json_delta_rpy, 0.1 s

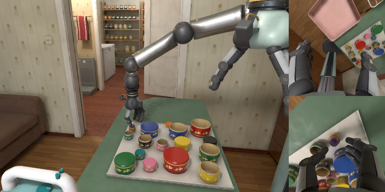R 402 -685 74, -5 -1 -100, -96 -27 5, 46, tips 0 -32 145, 23 31 147, 0 31 147, -23 31 147. L 555 -85 440, 0 0 -100, 0 -100 0, 126, tips 0 76 145, 23 -74 147, 0 -74 147, -23 -74 147. Base. Camera 932 54 564, -59 -73 -36, -78 63 0

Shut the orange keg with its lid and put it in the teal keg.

{"right": {"position": {"x": -21.5, "y": 9.8, "z": 6.0}, "rotation": {"roll": 0.3, "pitch": -0.6, "yaw": -0.5}, "grip": 0.40}, "left": {"position": {"x": -0.4, "y": -0.1, "z": 0.2}}}
